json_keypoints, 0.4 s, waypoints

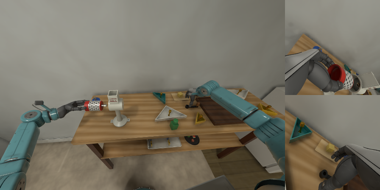R 539 -481 81, 0 3 -100, 94 -35 -1, 79, tips 15 0 124, 21 93 125, 4 94 125. L 574 204 172, -17 -98 -2, -91 15 37, 51, tips 15 -14 125, 22 -79 125, 5 -81 125. Base. Head -14 41. Camera 128 -21 583, 73 -18 -66, -24 -97 0
{"right": {"points": [539.2, -484.5, 201.1, 492.9, -463.6, 81.7, 585.4, -497.8, 80.6], "thumb": [15.1, -0.2, 124.4], "index": [21.3, 93.1, 125.5], "middle": [3.5, 93.7, 125.3]}, "left": {"points": [594.9, 321.7, 174.9, 541.4, 209.0, 185.8, 606.6, 198.0, 159.2], "thumb": [15.0, -13.7, 124.6], "index": [21.6, -79.2, 125.4], "middle": [4.5, -80.6, 125.2]}, "base": [0.0, 0.0, 0.000], "head": [-0.245, 0.716]}

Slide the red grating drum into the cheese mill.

{"right": {"points": [543.1, -491.6, 195.3, 498.3, -471.2, 75.2, 588.0, -512.3, 75.3], "thumb": [14.7, -0.8, 124.5], "index": [21.3, 93.3, 125.4], "middle": [3.6, 93.8, 125.3]}, "left": {"points": [594.0, 317.8, 174.7, 547.2, 204.0, 183.1, 598.9, 195.2, 162.0], "thumb": [20.0, -50.7, 114.6], "index": [20.4, -55.0, 120.3], "middle": [5.1, -66.6, 122.2]}, "base": [0.1, -0.2, 0.000]}
